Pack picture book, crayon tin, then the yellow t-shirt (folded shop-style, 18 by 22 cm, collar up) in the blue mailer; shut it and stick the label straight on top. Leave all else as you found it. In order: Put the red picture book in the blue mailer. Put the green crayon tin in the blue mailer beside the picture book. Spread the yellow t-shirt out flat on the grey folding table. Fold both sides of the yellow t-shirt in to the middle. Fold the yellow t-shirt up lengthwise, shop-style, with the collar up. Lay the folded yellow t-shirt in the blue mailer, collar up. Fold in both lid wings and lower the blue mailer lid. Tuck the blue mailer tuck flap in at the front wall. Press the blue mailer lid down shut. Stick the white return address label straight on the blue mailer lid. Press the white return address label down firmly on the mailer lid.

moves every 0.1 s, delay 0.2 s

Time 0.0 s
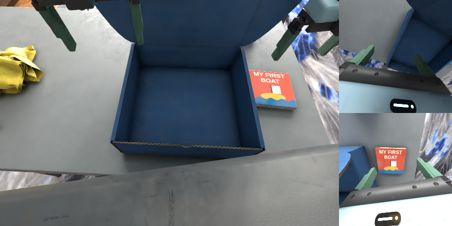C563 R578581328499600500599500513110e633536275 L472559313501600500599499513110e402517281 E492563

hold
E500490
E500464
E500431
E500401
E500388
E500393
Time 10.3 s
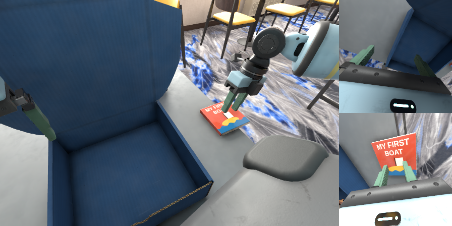C546 R549602350474596487586529542040e624547310 L437563287501600501580499560110e392521225 E463546

R512497506493500514500
R511497506493500514500
R511498505493500514500
R511498505493500514500
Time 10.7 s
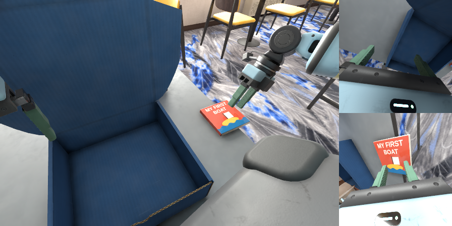C546 R555600353454586478577551538045e628548305 L437563287501600501580499560110e392521225 E463546

R511500505493500514500
R510502505493500514503
R511503506493500514500
R511504506493499514500
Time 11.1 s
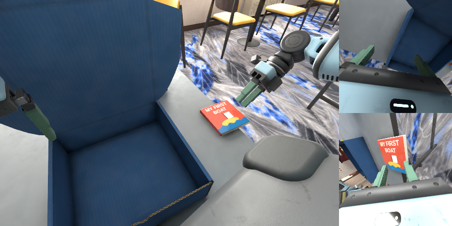C546 R560600355437572469564570532045e629549304 L437563287501600501580499560110e392521225 E463546

R510506506493499514500
R509507505493500513500
R506506504494500512500
R504505502495500509503
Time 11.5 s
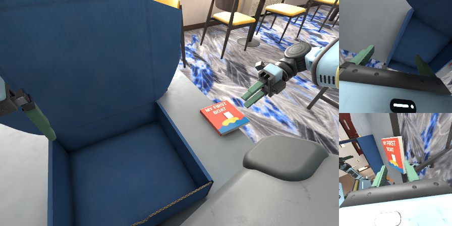C546 R564602358424553462547585524048e626549308 L437563287501600501580499560110e392521225 E463546

R502503501497500506500
hold
hold
R500500500500500500500
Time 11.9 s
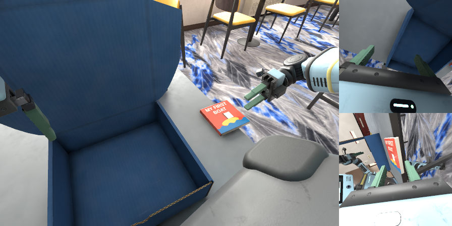C546 R567604359418539459535592517051e623550312 L437563287501600501580499560110e392521225 E463546

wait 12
Re500500500
Re500500500
Re500500500
Re500500500
Re500500500
Re500500500
Re500500500
Re500500500
hold
hold
hold
hold
R499499500
R498498501
R498498502500499500500
R497497502500498500500
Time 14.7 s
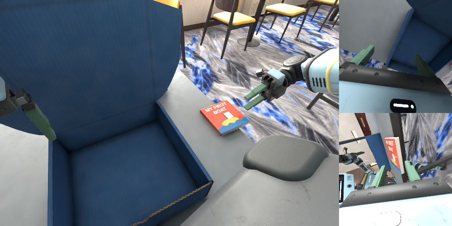C546 R566604359417538459534592517051e622551312 L437563287501600501580499560110e392521225 E463546

R496496502
R495496502501498500500
R494495502501498500500
R493494502500498500500
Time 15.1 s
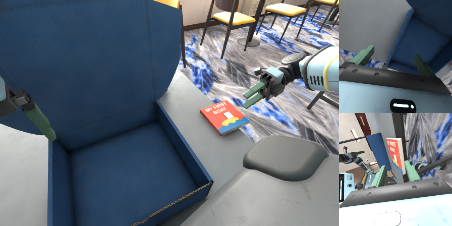C546 R565603360418538457534592518051e622551313 L437563287501600501580499560110e392521225 E463546

R493494502500497501500
R493495503500497501500
R492495503500497501500e495502505
R491494502500497501500
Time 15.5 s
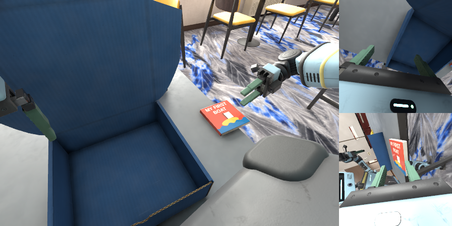C546 R562600361419538455533592520051e620551315 L437563287501600501580499560110e392521225 E463546

R492495501500498501500e495502504
R492495501500498501500
R492496501499497501500
R492495501499497502500e493504505
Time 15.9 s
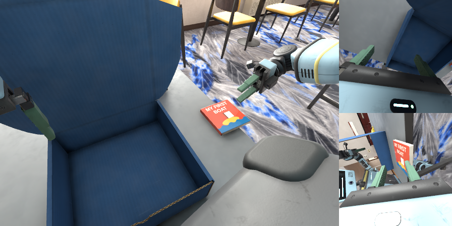C546 R559597361421537452531593521051e618550317 L437563287501600501580499560110e392521225 E463546

R493496501499498503500e495508502
R494498501499499502500e497513500
R495498500499499502500e499521498
R496498500498499503500e498521499
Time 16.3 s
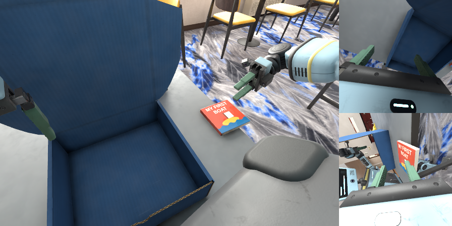C546 R555595362422534448527594521051e615553319 L437563287501600501580499560110e392521225 E463546

R498497500498500504500e499519498
R501497500498501504500
R503499500498501503500e500513497
R503499501498501503500
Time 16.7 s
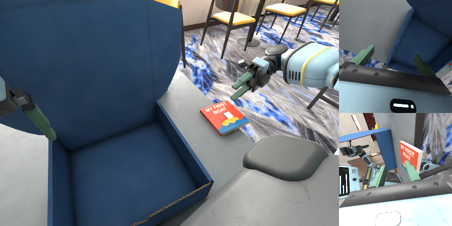C546 R554595362421530446524595519051e615560319 L437564287501600501580499560110e392521225 E463546

R505501500498501503500e501512495
R507499500498502503500e502512495
R509500499498502502500e503512493
R509500500498502502500e502510494
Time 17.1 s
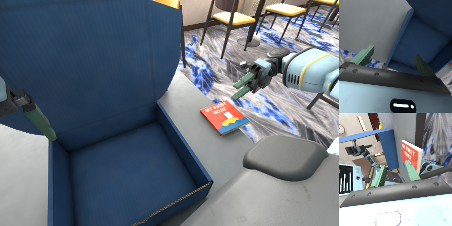C546 R555595362419525447520597516051e615565318 L437564287501600501580499560110e392521225 E463546

R510501499498503502500e504509493
R511501499499503501500e504509494
R512501499499503501500e504508493
R511500499499503501500e504506494
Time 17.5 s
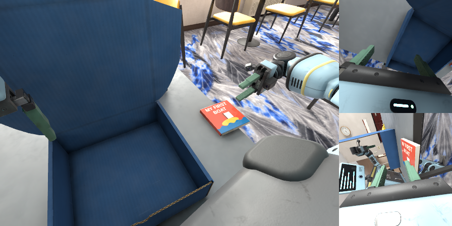C546 R559595362416521450517598512051e616569315 L437563287501600501580499560110e392521225 E463546

R511501499498502501500e503505493
R511501499499502501500e503504495
R510500499499503501500e504504494
R509500499e503503495
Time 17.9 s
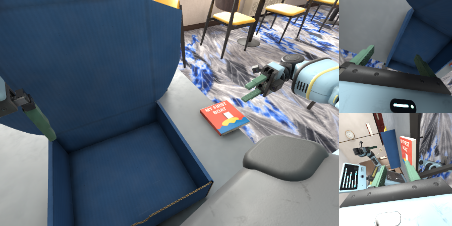C546 R564595361414519453516598510051e618572312 L437564287501600501580499560110e392521225 E463546

R508501499499501500500e502502496
R506500499499501500500e502502497
R504500499500501500500e502502497
R502500500500501500500
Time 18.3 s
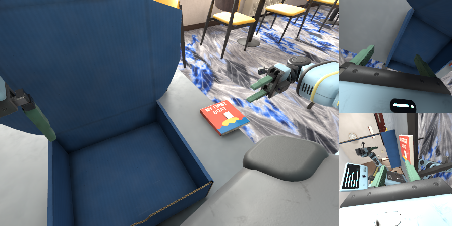C546 R568595361412518455516598508051e619573310 L437563287501600501580499560110e392521225 E463546

R501500500
hold
hold
R499509500499500502500
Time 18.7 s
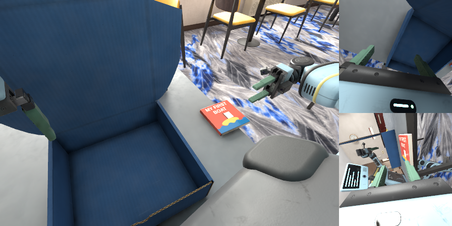C546 R570595361412518456516598508051e620573309 L437563287501600501580499560110e392521225 E463546

R498519500498500505500
R496526499497500507500
R494528498497500508500
R491524496496500508500
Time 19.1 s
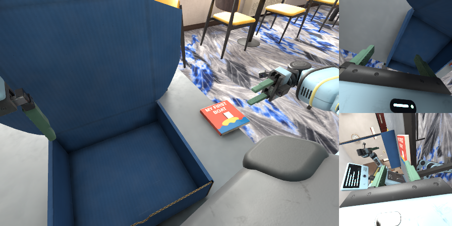C546 R569599361411514456513599506051e618577309 L437563287501600501580499560110e392521225 E463546

R488516495497500506500
R487509494498500504500
R488505494
R493502496
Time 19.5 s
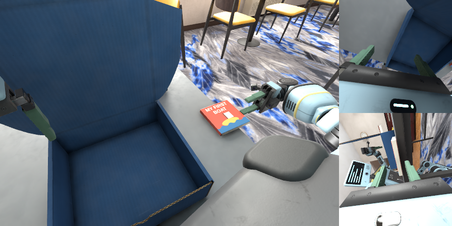C546 R565609359410502456501600501051e612587309 L437563287501600501580499560110e392521225 E463546

R498500498500500500500
R500500500
hold
hold
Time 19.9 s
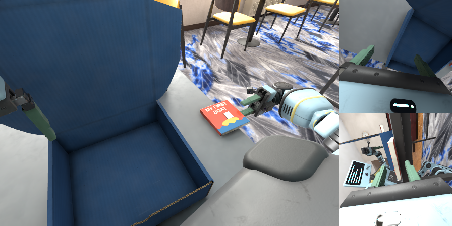C546 R562610357410500456500600500051e612589308 L437563287501600501580499560110e392521225 E463546

R496500498
R492500496500500500496
R488500494
R486500493
